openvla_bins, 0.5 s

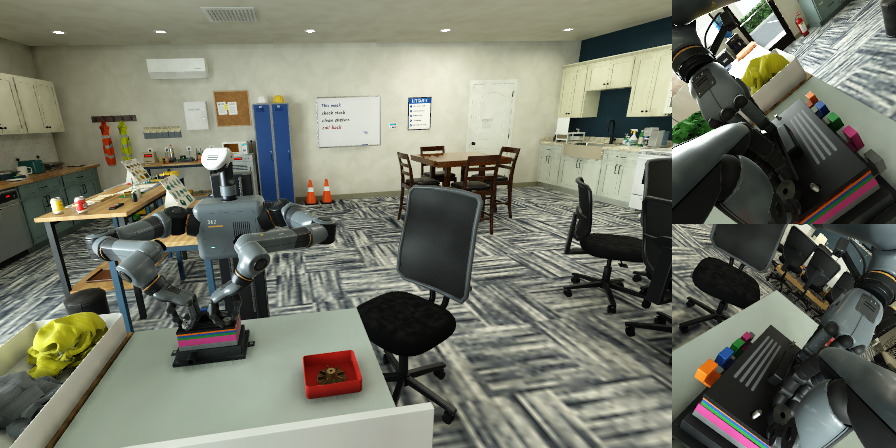R -456 297 1070, 2 96 29, 99 -7 14, 17, tips 17 30 123, 25 64 125, 6 63 124, -13 57 121. L -333 289 1081, 5 96 27, 99 -8 12, 17, tips 17 -30 123, 25 -63 125, 6 -63 124, -13 -57 121. Base. Camera 1491, -4 -96 -28

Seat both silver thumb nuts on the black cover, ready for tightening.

125 114 130 128 128 128 6 128 128 128 128 128 128 128 128 128 128 128 128 129 113 132 128 128 128 5 128 128 128 128 128 128 128 128 128 128 128 128 128 128 128
